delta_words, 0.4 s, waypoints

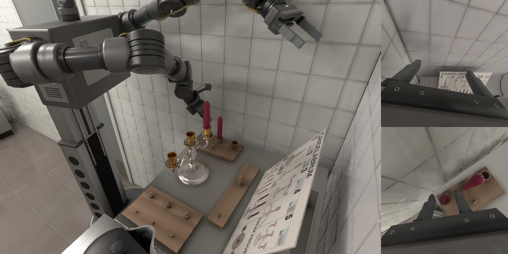R 44 513 867, 42 86 29, 57 -1 -82, 46. L 316 137 626, 58 53 -62, -72 -2 -70, 110. Camera 1507, -3 54 84, 100 5 0

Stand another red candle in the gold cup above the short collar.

R left 1 down 24 tipaway 0 L up 1 tipaway 0
